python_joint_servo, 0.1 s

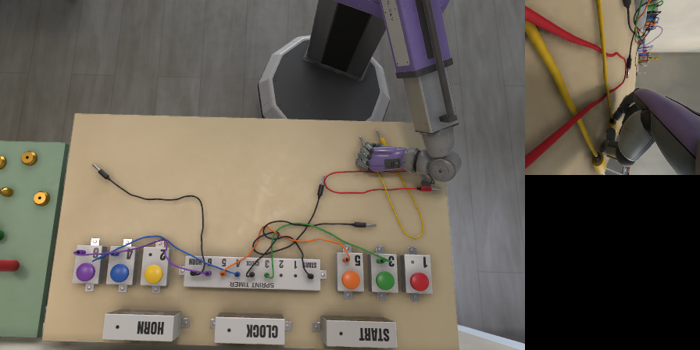R joints -43 63 122 -40 -106 75, 420 192 4, -53 -54 -66, 71 -71 0, 3, tips 18 32 104, 18 63 105, 7 36 86, -9 32 78, -18 32 70. Torso joints 699. Base. Camera 850 41 1120, -21 -9 -97, -38 92 0
arm.servo_j([-0.759, 1.103, 0.122, -0.704, -1.857, 1.314])
arm.gripper.move(0.003)
arm.move_thumb(0.018, 0.032, 0.104)
arm.move_index(0.018, 0.063, 0.105)
arm.move_middle(0.007, 0.036, 0.086)
arm.move_ring(-0.009, 0.032, 0.078)
arm.move_little(-0.018, 0.032, 0.070)
torso.move(0.699)
base.move(0.000, 0.000, 0.000)

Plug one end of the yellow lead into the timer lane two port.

arm.servo_j([-0.758, 1.101, 0.123, -0.704, -1.856, 1.315])
arm.gripper.move(0.000)
arm.move_thumb(0.018, 0.036, 0.104)
arm.move_index(0.019, 0.058, 0.104)
arm.move_middle(0.006, 0.037, 0.086)
arm.move_little(-0.018, 0.032, 0.071)
